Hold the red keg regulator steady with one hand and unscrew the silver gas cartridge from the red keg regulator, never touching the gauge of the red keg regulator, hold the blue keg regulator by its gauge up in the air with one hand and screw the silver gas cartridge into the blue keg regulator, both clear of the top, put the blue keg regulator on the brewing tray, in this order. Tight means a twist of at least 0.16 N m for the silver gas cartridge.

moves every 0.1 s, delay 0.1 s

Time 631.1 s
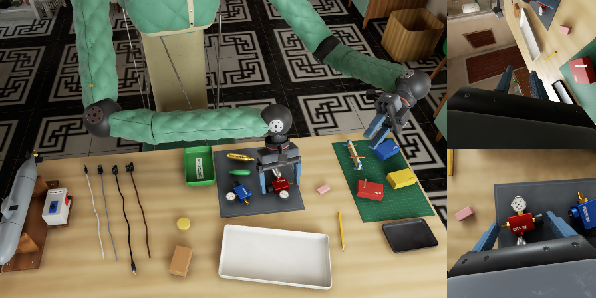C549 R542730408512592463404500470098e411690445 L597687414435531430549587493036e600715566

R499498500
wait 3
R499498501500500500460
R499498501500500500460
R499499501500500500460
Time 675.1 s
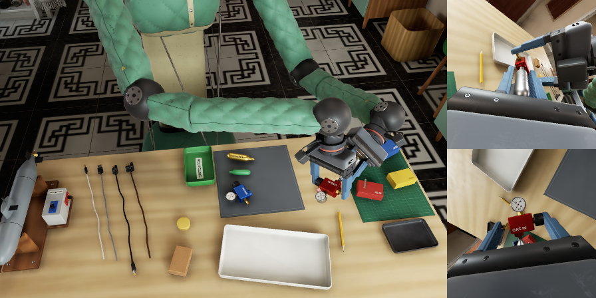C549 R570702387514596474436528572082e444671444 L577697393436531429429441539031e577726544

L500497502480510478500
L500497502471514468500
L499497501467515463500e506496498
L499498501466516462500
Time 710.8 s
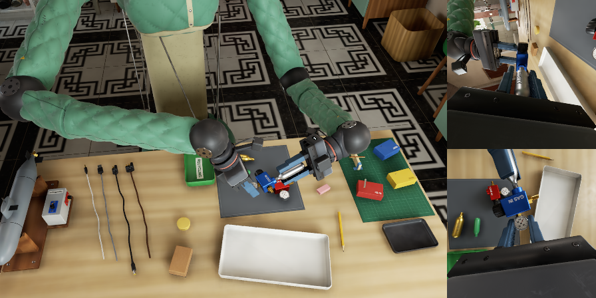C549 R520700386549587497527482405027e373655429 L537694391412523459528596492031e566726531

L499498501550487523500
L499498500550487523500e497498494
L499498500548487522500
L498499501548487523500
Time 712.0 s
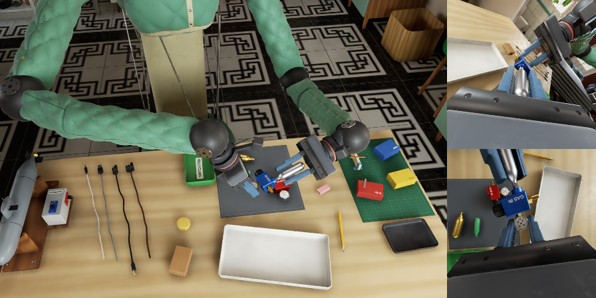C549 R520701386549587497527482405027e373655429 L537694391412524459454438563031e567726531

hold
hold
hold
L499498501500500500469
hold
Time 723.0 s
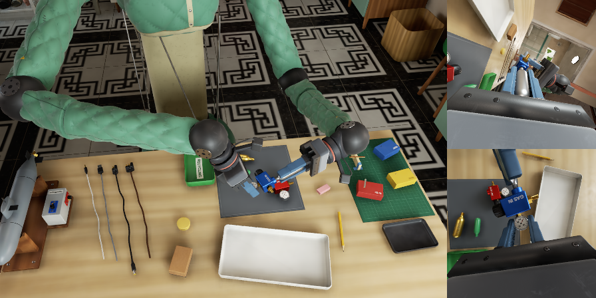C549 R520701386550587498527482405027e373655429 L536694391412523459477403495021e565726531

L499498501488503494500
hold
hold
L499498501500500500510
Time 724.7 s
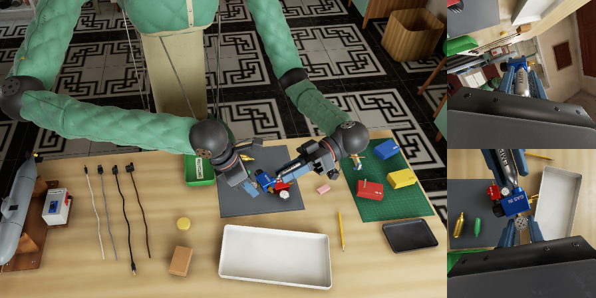C549 R520701386549587498527482405027e373655429 L536694391412523459532465412031e565726531

L499498501549487523500
L499499501549487523500e498498495
L500499501550487524500
L499498500549487523500e497498494
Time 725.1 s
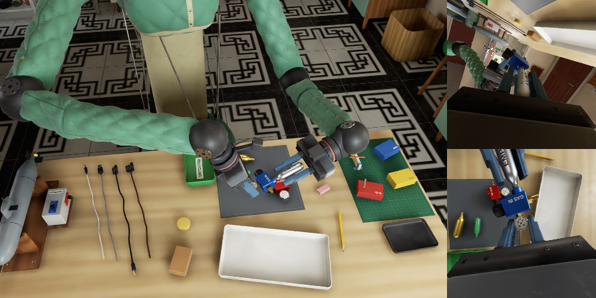C549 R520701386549587498527482405027e373655429 L536694391412523459547543423031e565726531

L499498501549487523500
L499498501549487523500e498498494
L499498501550487523500
L499498501550487523500e499498494
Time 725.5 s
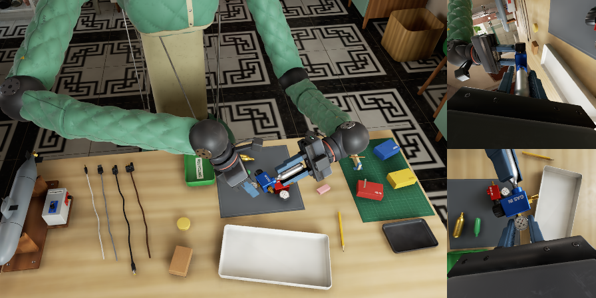C549 R520701386549587498527482405027e373655429 L536694391412523459532593483031e565726531

L499498501549487523500
L499499501549487523500e498498494
L499498501550487523500
L499498501550487523500e498498494
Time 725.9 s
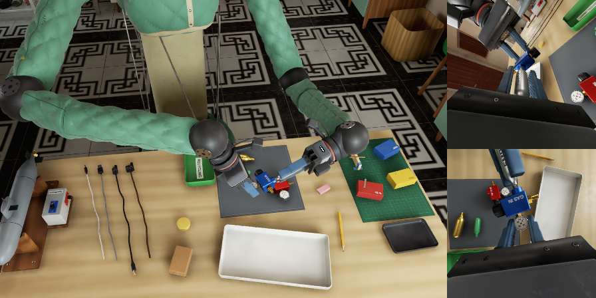C549 R520700386549587498527482405027e373655429 L536694391412523459496584554031e565726531

L500498501549487523500
L499499501549487523500e498498494
L499498501549487523500
L499498501549487523500e498497494
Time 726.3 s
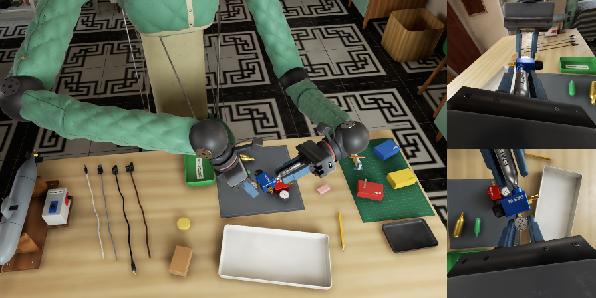C549 R520701386549587498527482405027e373655429 L536694391412523459463521590031e565726531

L499498501550487523500
L499499500550487524500e499498493
L499498500545488522500
L499498501529493514500
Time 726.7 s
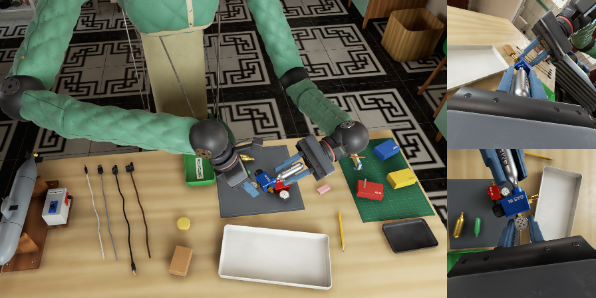C549 R520701386549587498527482405027e373655429 L536694391412523459453445569031e566726531

hold
hold
hold
L499498501500500500469
hold
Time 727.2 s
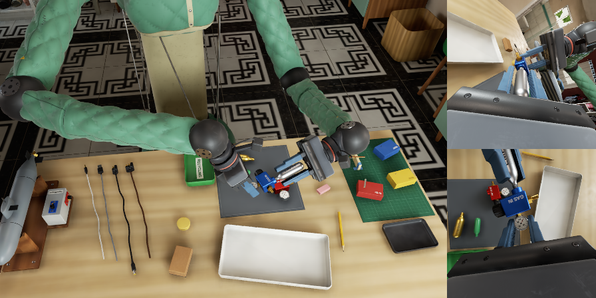C549 R520701386549587498527482405027e373655429 L536694391412523459456430556031e566726531

hold
hold
hold
hold
L499499501489503495500e495499494
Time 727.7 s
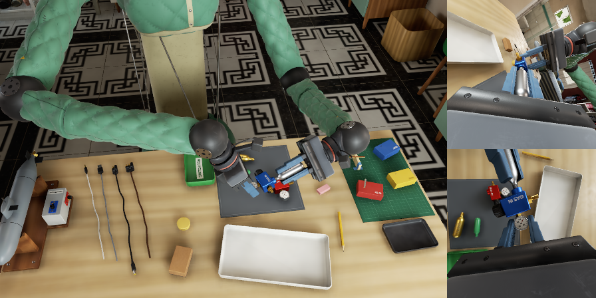C549 R520701386549587498526482405027e373655429 L536694391412523459456430556021e566726531

L499499501470508486500
L499498501455511479500e497498494
L499498501451512477500
L499498501451513477500e498498494
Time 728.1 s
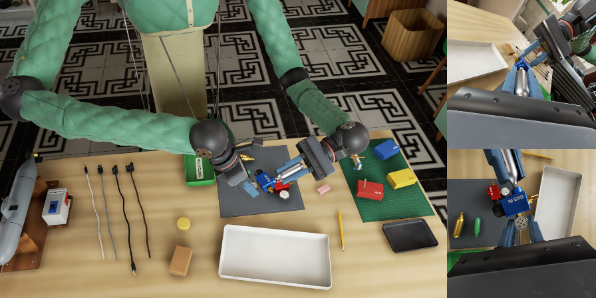C549 R520701386549587498527482405027e373655429 L536694391412523459453473584021e566726531

L499498501450513477500
L499498500450513476500e497498494
L499498501451513477500
L499498501451513477500e497498494
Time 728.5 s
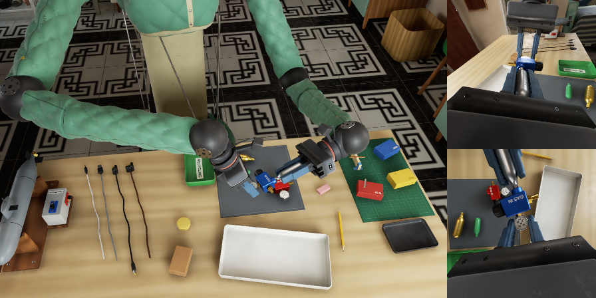C549 R520700386549587498526482405027e373655429 L536694391412523459475551582021e565726531

L499499501451513477500
L499498501451513477500e498498494
L499498501451513477500
L499498501451513477500e498498494
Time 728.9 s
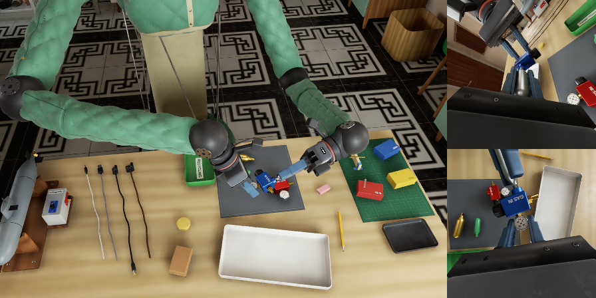C549 R520700386549587498526482405027e373655429 L536694391412523458512595527021e565726531

L499498501451513477500
L499499501450514476500e498498493
R499498501500499500500 L499499501450514476500
L498499501451513477500e498498493
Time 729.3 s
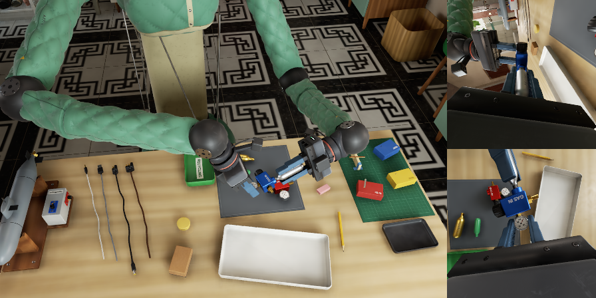C549 R520701386550587498526483405027e373655429 L536694391412523458542579455021e565726531

R499497501499499500500 L499498501451513477500
L499498501450514476500e498497493
L499498501451514476500
L498499501451513476500e499497493
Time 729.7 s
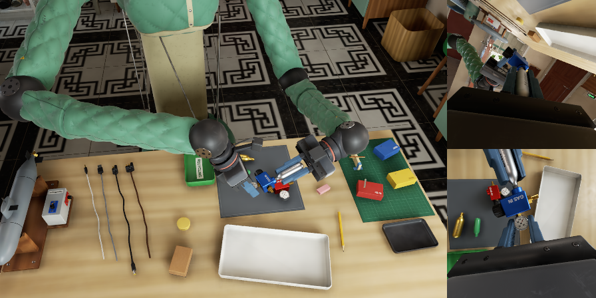C549 R520700386550587497526482405027e373655429 L536694391412522458545512411021e565726531

L499499501451513476500
L499499501451513476500e499497493
L499498501452513476500
R499498501 L499499501451513476500e498497493
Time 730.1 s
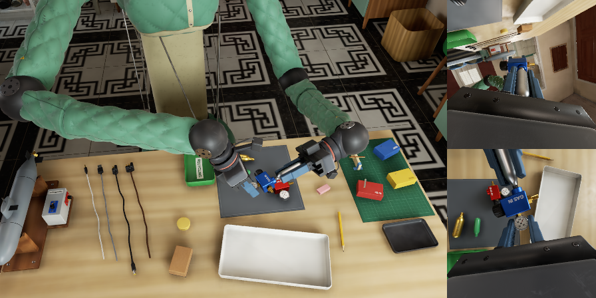C549 R520700386550587497527482405027e373655429 L536694391412522458520438424021e565727531

L499499501450513476500
L499499501451513476500e499497493
L499498501451513476500
L498498501462510481500
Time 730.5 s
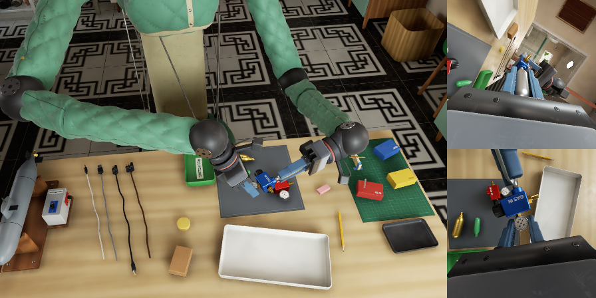C549 R520701386550587497527482405027e373655429 L536694391412523458482403486021e565726531

L499498501481505491500
L499498501495502497500
hold
hold
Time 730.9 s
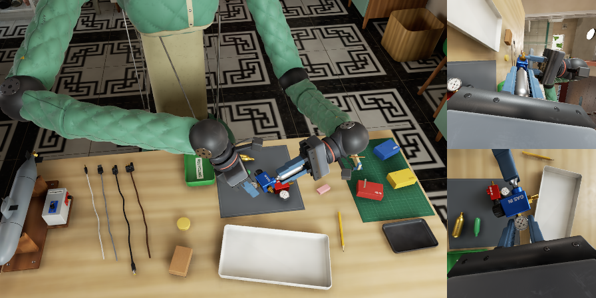C549 R520700386550587497527482405027e373655429 L536694391412523459469406513021e565726531

L499499501500500500510
hold
hold
hold
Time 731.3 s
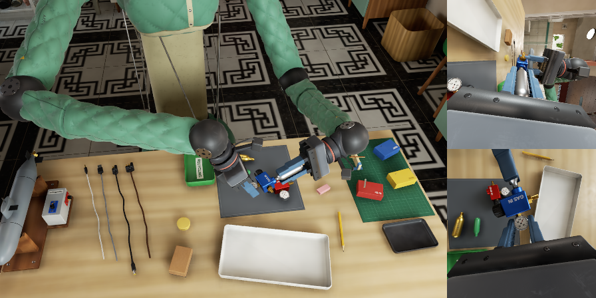C549 R520701386549587497527482405027e373655429 L536694391412523458470406513031e565726531

L499498501511497505500e496498493
L499498501530492514500
L499498501544489520500e498497493
L499498501549488523500
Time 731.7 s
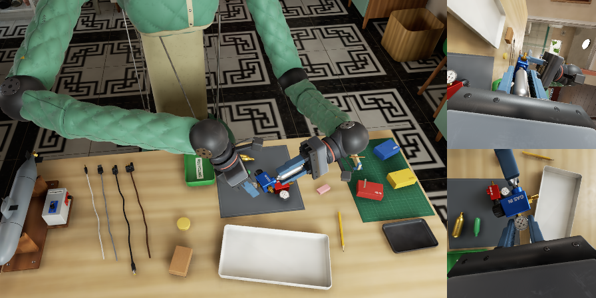C549 R520701386549587497527482405027e373655429 L536694391412523458482403484031e565726531

L499498500549487523500e498498494
L499499501549487523500
L499498501549487523500e498498494
L499498501549487523500
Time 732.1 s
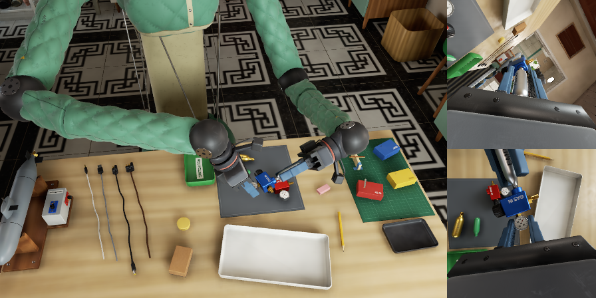C549 R520701386549587497527482405027e373655429 L536694391412523459520439423031e565726531

L499498501549487523500e498498494
L499498501550487524500
L499498501550487523500e498498494
L499498501549487523500
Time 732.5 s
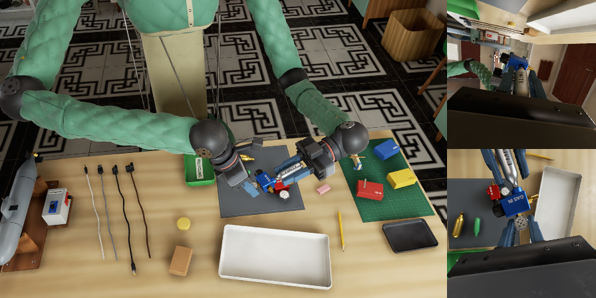C549 R520701386549587497527482405027e373655429 L536694391412523459545515412031e565726530

L499498501549487523500
L499499501550487523500e499498494
L500498501549487523500
L499498501548487523500
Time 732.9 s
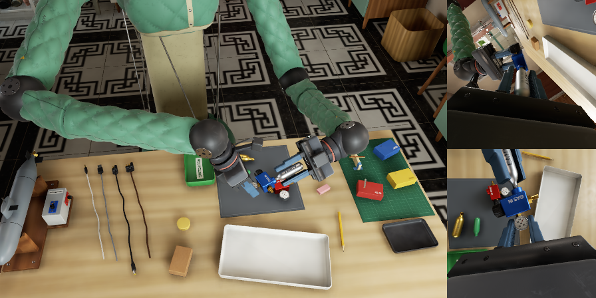C549 R520701386549587497527482405027e373655429 L536694391412523459541581458031e565726531

L499498501549487523500e498497494
L499499501550487523500
L499499501549487523500e498498494
L499498501550487523500
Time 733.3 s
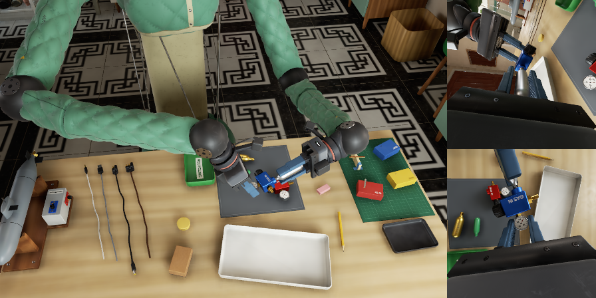C549 R520700386549587497527482405027e373655429 L536694391412523459511595530031e565726531

L499498500549487523500e498498493
L500498500549487523500
L499499501549488523500e498498494
L499498501549488523500
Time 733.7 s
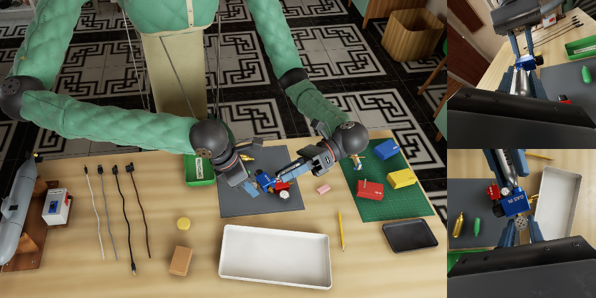C549 R520701386549587497527482405027e373655429 L536694391412523459474549583031e565726531

L499498501550487523500e498498495
L499498501549487523500
L499498501549487523500e498498495
L499498501549487523500
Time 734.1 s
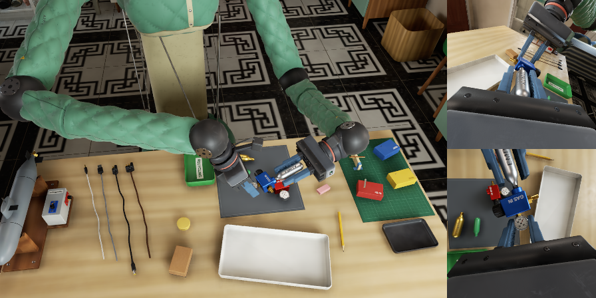C549 R520701386549587497527482405027e373655429 L536694391412523459453471583031e565726531

L499498501538490518500
L499498501518495508500
L499498501505499502500
hold
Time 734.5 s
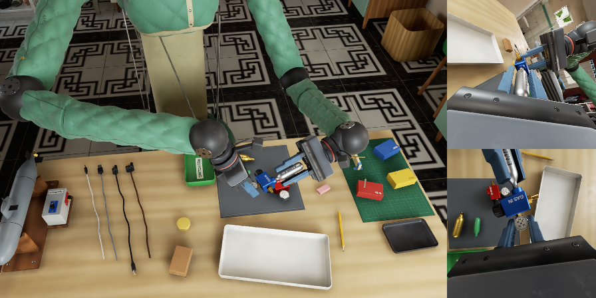C549 R520701386549587497527482405027e373655429 L536694391412523458455430556031e566726531

hold
L499499501499500500469
hold
hold
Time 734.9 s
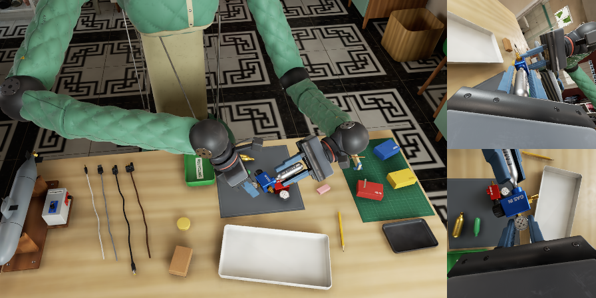C549 R520701386549587497527482405027e373655429 L536694391412523459456430556021e566726531

hold
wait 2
L499498500489503495500e496498493
L499498500470508486500
L499498501457511479500e497498494
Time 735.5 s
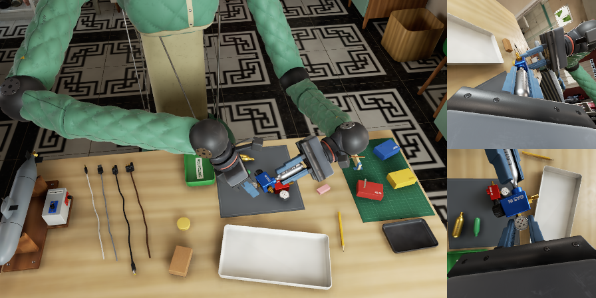C549 R520701386549587497527482405027e373655429 L536694391412523459454440565021e566726531

L499498501452512477500
L499498501450513477500e497498494
L499498501451513477500
L499498501451513477500e498498494
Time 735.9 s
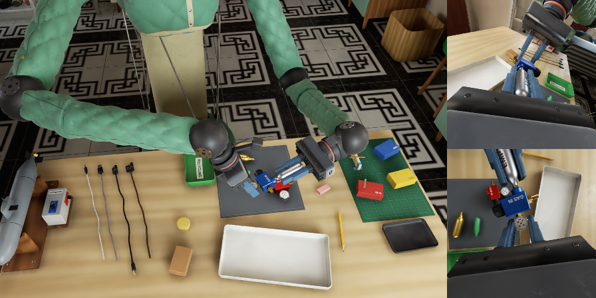C549 R520700386549587497526482405027e373655429 L536694391412523458461514591021e565726531

L499498501451513477500
L499498501450514477500e497498493
L499498501450514477500
L499498501451513477500e498498493
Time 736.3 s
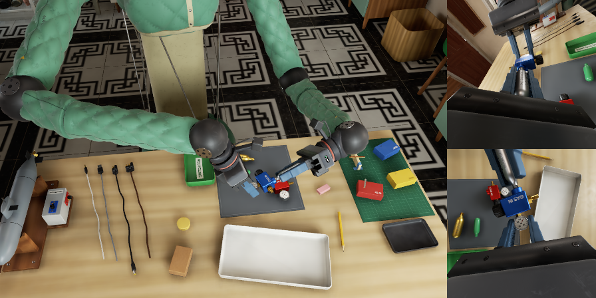C549 R520700386549587497526482405027e373655429 L536694391412523458493580560021e565726531

L499498501451514476500
L499498501450514476500e498497493
L499498501451514476500
L499499502451514476500e498497493
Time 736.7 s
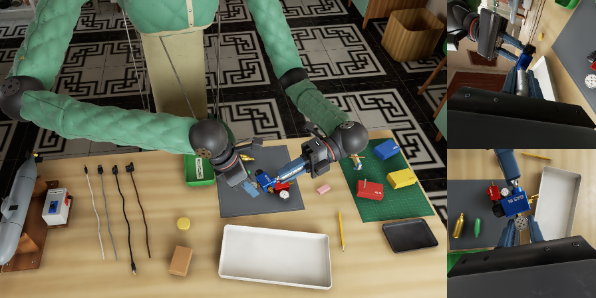C549 R520700386550587497526482405027e373655429 L536694391412523458529595490021e565726531

L499499502451514476500
R499498501499498501500 L499499501451514476500
L499498501452514476500e500497493
L499498501451514476500
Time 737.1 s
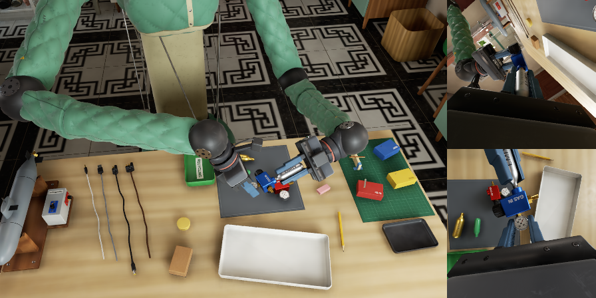C549 R520701386550587498527482405027e373655429 L536694391412522458548549427021e565727531

L498499501452514476500
L499499501451513476500e499496493
L499499501450513476500
L499498501450513475500e499497493
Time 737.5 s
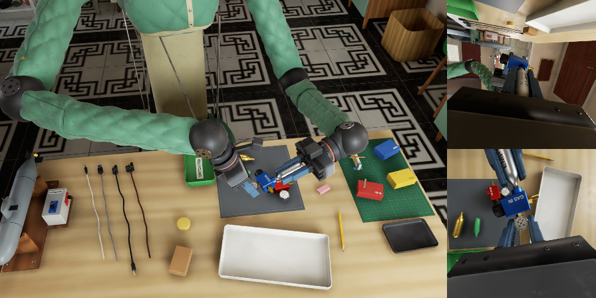C549 R520701386549587498527482405027e373655429 L536694391412522458535472411021e564727531

L499498501452513476500
L499499501452513476500e499497493
L499499501452513476500
L499499500451513476500e499497493
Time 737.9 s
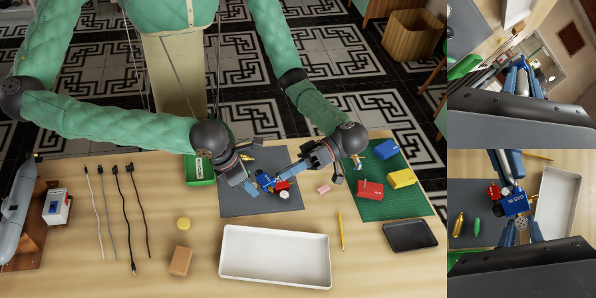C549 R520701386549587498527482406027e373655429 L536694391412523459500412452021e565726531

L499498500451513476500
L499498501462510482500
L499498501481505491500
hold
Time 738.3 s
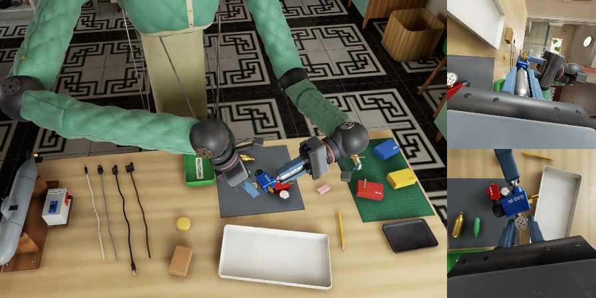C549 R520701386549587497527482406027e373655429 L536694391412523459470405512021e565726531

hold
L499498501500500499510
hold
R498498501500500500500 L499498501500500500500
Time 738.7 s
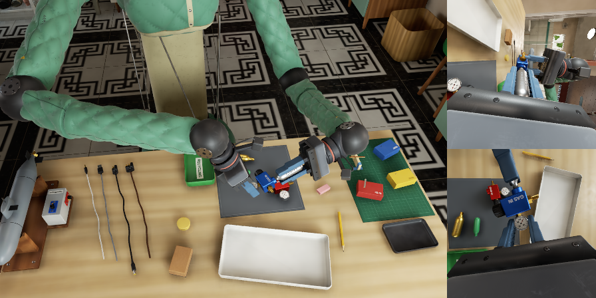C549 R520700386549587498527482406027e373655429 L536694391412523459469406513022e565726531

hold
L499499501503499502500
L499499500520495509500e495499493
R500498501500501499500 L499499500538490518500
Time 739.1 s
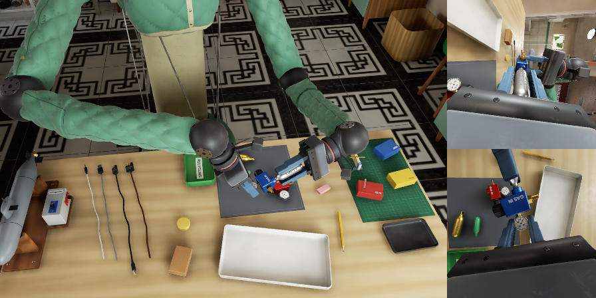C549 R520701386549587498527482406027e373655429 L536694391412523459472404508031e565726531

L499498501547488522500
L499498502549487523500e499497495
R499497501 L499497501550487523500
L499498501549487523500e497498494
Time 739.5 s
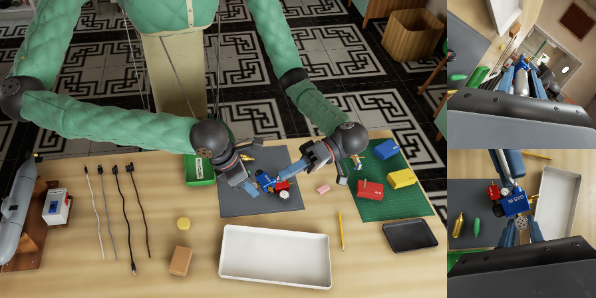C549 R520701386549587497527482405027e373655429 L536694391412523459506419442031e565726531

L499499501549487523500
L499499501549487523500e497499494
L499498501548487523500
L499498501548487523500
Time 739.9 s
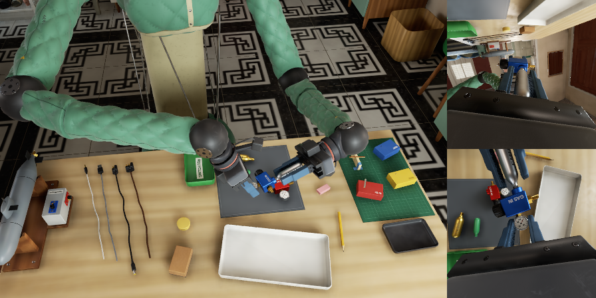C549 R520701386549587497527482405027e373655429 L536694391412523459539484409031e565726531

L499498501549488523500e499497494
L500498501549488523500
L499498501550487523500e497498494
L499498501550487523500
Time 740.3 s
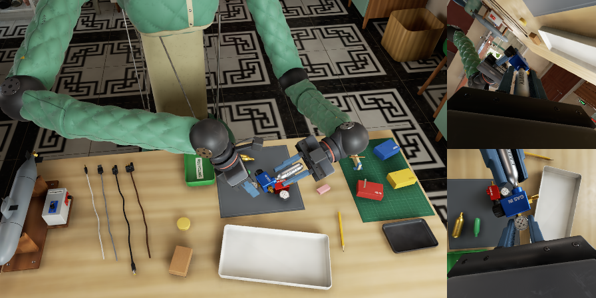C549 R520701386549587497527482405027e373655429 L536694391412523459546559434031e565726530

L498498501550487523500e498498494
L499499501549487523500
L499498501549487523500e498498494
L500498501550487523500
